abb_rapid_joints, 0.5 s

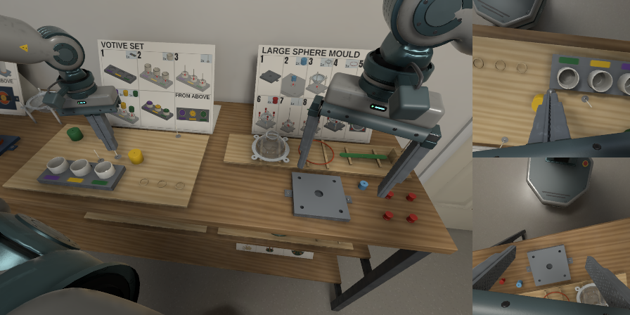R joints 105 18 -81 116 -70 96 -79, 442 -5 1097, 0 0 -100, 0 100 0, 128. L joints 10 117 -27 121 -74 63 -127, 373 566 976, 0 0 -100, -57 82 0, 1. Torso joints 680. Base. Camera 126 39 1407, 61 32 -72, 47 -88 0
T_ROB_R: MoveAbsJ [105.4,17.8,-80.5,116.3,-70.4,95.8,-79.2], vmax, fine, tool0;
T_ROB_R: g_MoveTo 128.0;
T_ROB_L: MoveAbsJ [9.7,116.8,-27.2,120.5,-73.7,63.5,-127.0], vmax, fine, tool0;
T_ROB_L: g_MoveTo 0.9;
Set_torso [680.3];
Set_base [0.0,0.0,0.0];

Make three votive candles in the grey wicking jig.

T_ROB_R: MoveAbsJ [105.4,17.8,-80.6,116.3,-70.5,95.8,-79.2], vmax, fine, tool0;
T_ROB_L: MoveAbsJ [17.2,120.4,-39.4,122.4,-73.3,59.7,-132.0], vmax, fine, tool0;
T_ROB_L: g_MoveTo 0.0;
Set_base [-0.1,0.0,0.0];
